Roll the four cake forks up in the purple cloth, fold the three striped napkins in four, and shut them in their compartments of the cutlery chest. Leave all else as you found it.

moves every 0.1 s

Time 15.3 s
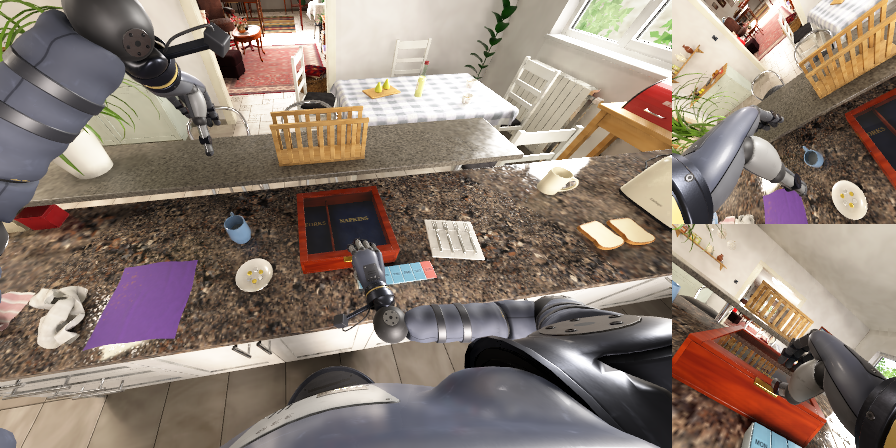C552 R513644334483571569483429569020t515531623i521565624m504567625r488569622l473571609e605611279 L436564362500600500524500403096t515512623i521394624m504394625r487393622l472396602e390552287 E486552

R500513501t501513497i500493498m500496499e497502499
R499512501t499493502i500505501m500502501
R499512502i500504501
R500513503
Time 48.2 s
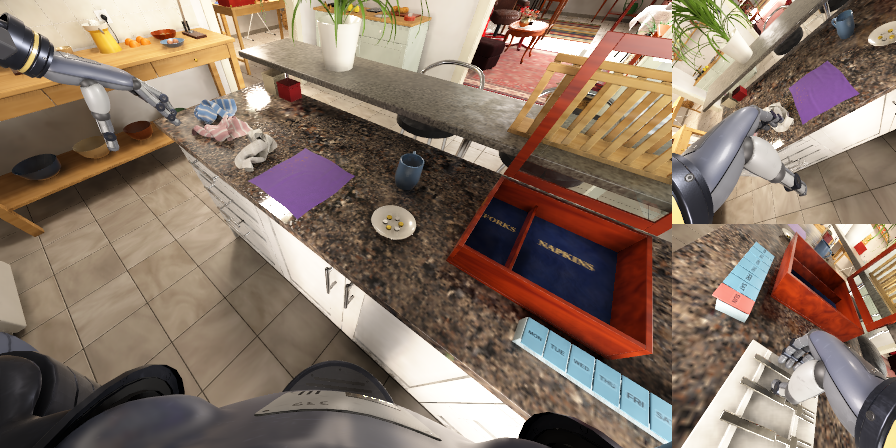C552 R669617245499600500441500580027t515526624i521568625m504568626r488568622l472571609e626541188 L408559356500600500439500421096t515512623i521394624m504394625r487393622l472396602e369555277 E506552

R500501500
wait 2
Rt500505500i500496500m500494499r500495500l500495500
hold
Ri500496500m500494499r500495500l500495500
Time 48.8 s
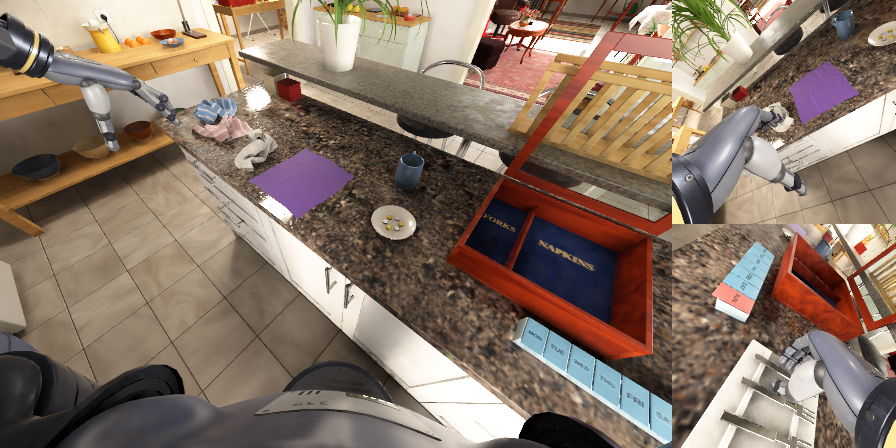C552 R669617245499600500441500580020t515529624i521565625m504563625r488565622l472567609e626541188 L408559356500600500439500421096t515512623i521394624m504394625r487393622l472396602e369555277 E506552

Rt500504500i500496500m500495500r500495500l500494500
Rt500504500i500496500r500495500l500494500
Ri500496500m500496500r500495500l500494500
Rt500504500i500496500m500495500r500494500l501494500
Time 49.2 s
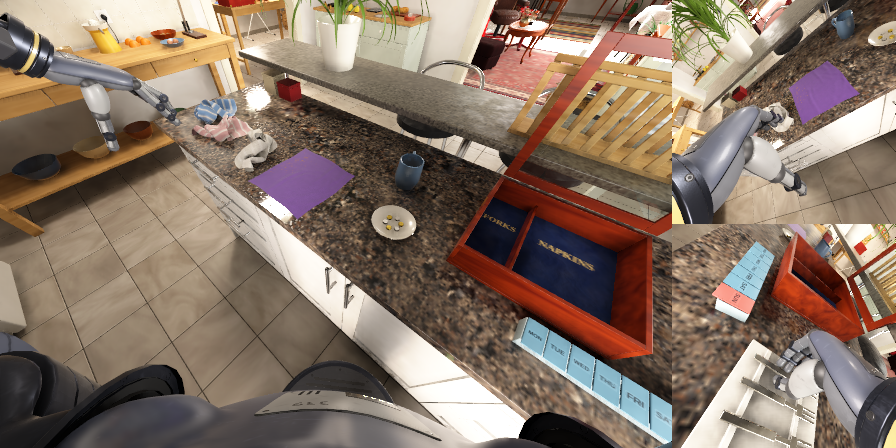C552 R669617245499600500441500580011t515533624i521561625m504559625r488559622l472561609e626541188 L408559356500600500439500421096t515512623i521394624m504394625r487393622l472396602e369555277 E506552

Rt500504500i500496500m500495500r500494500l501494500
Rt500502500i500496500m500498500r500494500l500494500
Rt500499500i500495500m500501500r500495500
Rt500502500i501500500m500499500
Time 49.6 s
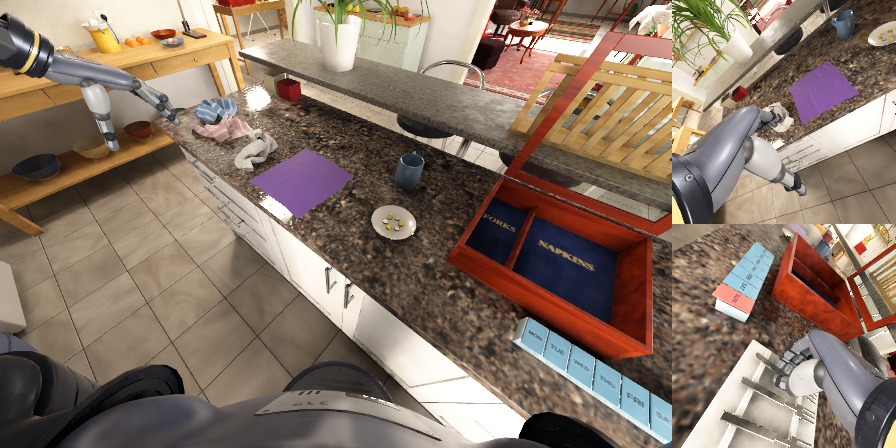C552 R669617245500600500441500580008t515534625i521557626m504556626r487553622l472554610e626541188 L408559356500600500439500421096t515512623i521394624m504394625r487393622l472396602e369555277 E506552

Rt500509498i500498499m500497499r500499499
Rt501515495i500496498m500495498r500499499
Rt501515495i499494498
hold
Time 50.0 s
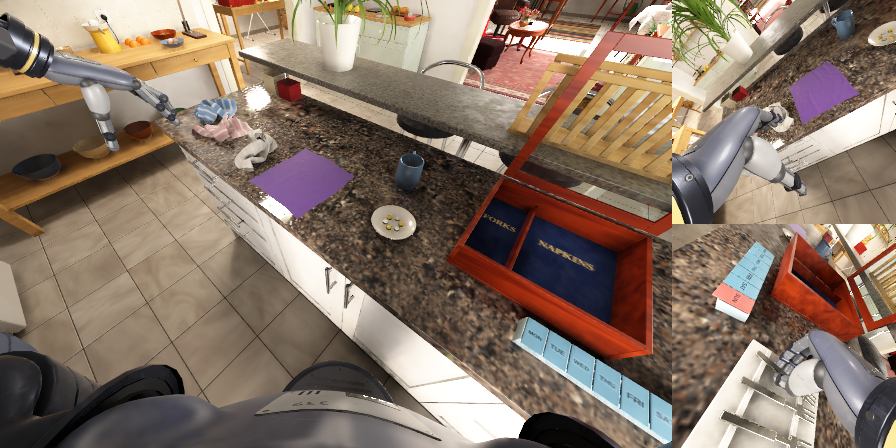C552 R669617245499600500441500580005t516536624i521558626m504555625r487552622l472553609e626541188 L408559356500600500439500421096t515512623i521394624m504394625r487393622l472396602e369555277 E506552

Rt500512496i500492497
Ri500492497
hold
Rt500513495m501496498
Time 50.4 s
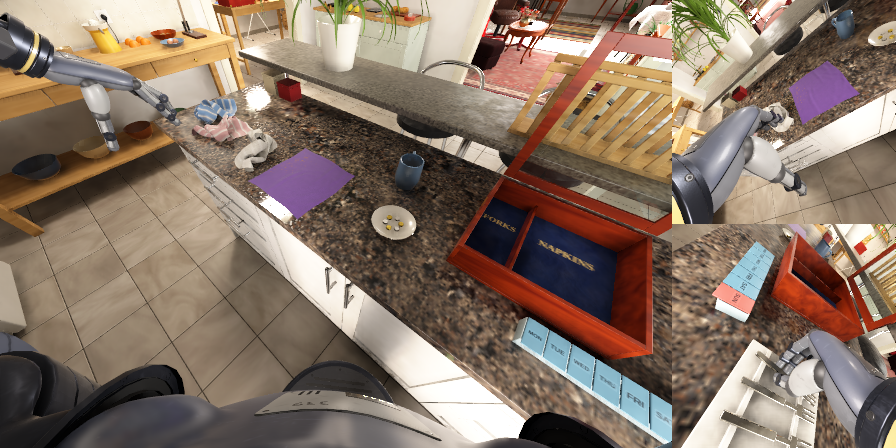C552 R669617245499600500441500580005t516536624i521557625m503555625r487552622l472553609e626541188 L408559356500600500439500421096t515512623i521394624m504394625r487393622l472396602e369555277 E506552

Rr501498499
Rt500514495
R500498500
R500495500
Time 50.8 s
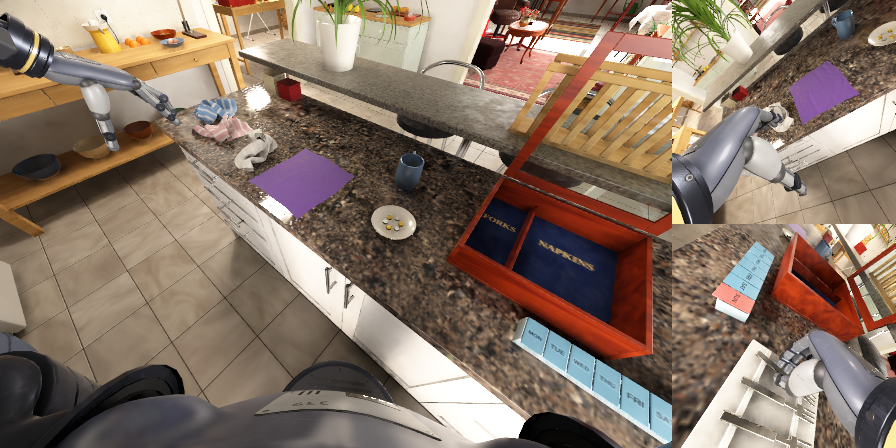C552 R669617245499600500441500580005t516536624i521557625m504555625r488552622l472553609e626541188 L408559356500600500439500421096t515512623i521394624m504394625r487393622l472396602e369555277 E506552

R500491500
R500487500
R500485500
R500484500
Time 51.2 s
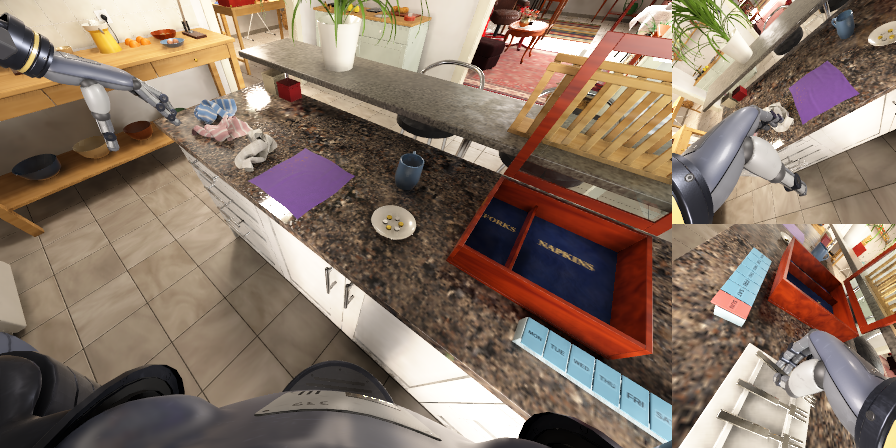C552 R669612245500600500441500580005t516536624i521557625m504555625r488552622l472553609e625540187 L408559356500600500439500421096t515512623i521394624m504394625r487393622l472396602e369555277 E506552

R500486500
R500489500
R500493500
hold
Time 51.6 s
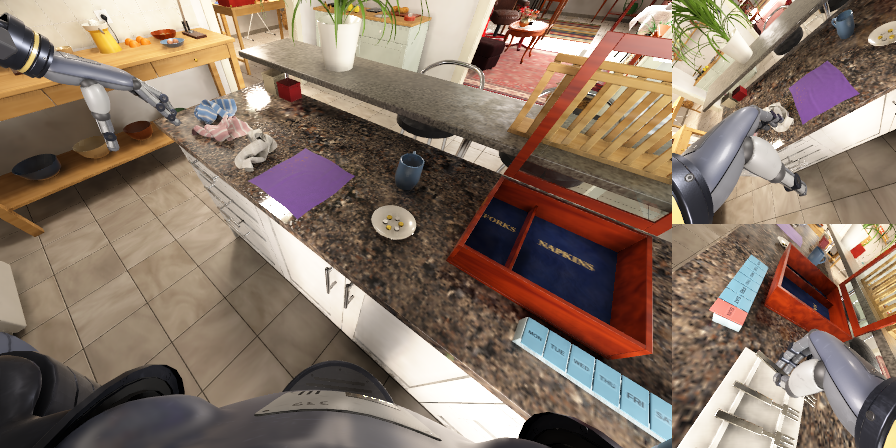C552 R669607245500600500441500580005t516536624i521557625m504555625r488552622l472553609e624538187 L408559356500600500439500421096t515512623i521394624m504394625r487393622l472396602e369555277 E506552

hold
hold
R497490503
R495479506
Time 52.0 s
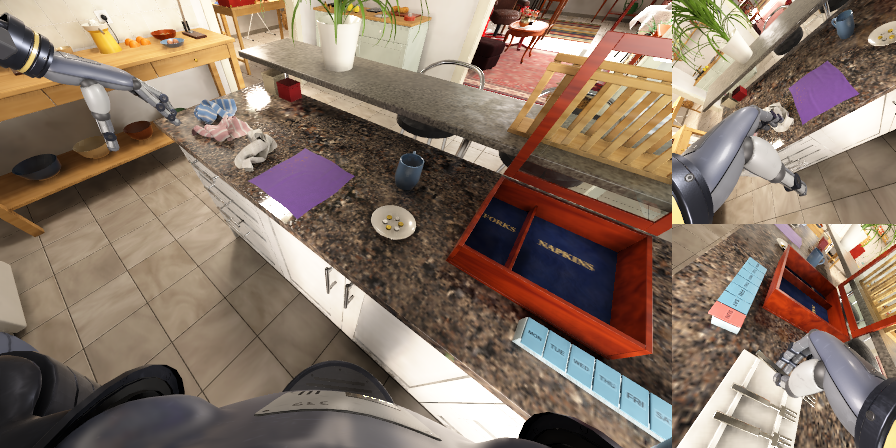C552 R668605246500600500441500580005t516536624i521557625m504555625r488552622l472553609e624538186 L408559356500600500439500421096t515512623i521394624m504394625r487393622l472396602e369555277 E506552

R491467510e496485499
R487460515
R479463521500499500500
R472472526500498500500
